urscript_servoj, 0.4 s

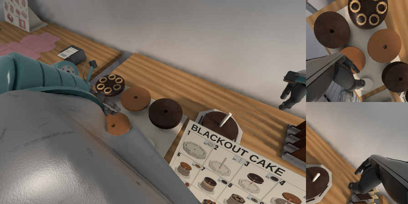R joints 84 10 -78 81 51 -75 52, 551 38 1138, 1 0 -100, 94 34 1, 17, tips 15 25 125, 15 70 126, 7 43 75. L joints -51 24 55 125 80 -89 103, 171 413 995, 52 -74 -42, 24 -35 91, 13, tips 15 -27 124, 15 -66 125, 6 -43 74. Torso joints 435. Base. Head 52 52. Camera 78 59 1485, 38 48 -79, 79 -62 0
servoj([1.4603, 0.1672, -1.3614, 1.4203, 0.8834, -1.3019, 0.9013]) # right
rq_move(210) # right
set_thumb([0.015, 0.025, 0.125]) # right
set_index([0.015, 0.070, 0.126]) # right
set_middle([0.007, 0.043, 0.075]) # right
servoj([-0.8847, 0.4242, 0.9549, 2.1750, 1.4033, -1.5508, 1.8034]) # left
rq_move(220) # left
set_thumb([0.015, -0.027, 0.124]) # left
set_index([0.015, -0.066, 0.125]) # left
set_middle([0.006, -0.043, 0.074]) # left
set_torso([0.435])
set_base([0.000, 0.000, 0.0000])
set_head([0.9048, 0.9086])

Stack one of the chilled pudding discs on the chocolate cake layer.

servoj([1.4611, 0.1662, -1.3616, 1.4194, 0.8830, -1.3025, 0.9013]) # right
set_thumb([0.015, 0.025, 0.124]) # right
set_index([0.015, 0.069, 0.126]) # right
servoj([-0.9043, 0.0888, 1.1390, 2.0361, 1.3698, -1.5344, 1.6360]) # left
rq_move(218) # left
set_thumb([0.015, -0.026, 0.125]) # left
set_middle([0.006, -0.044, 0.074]) # left
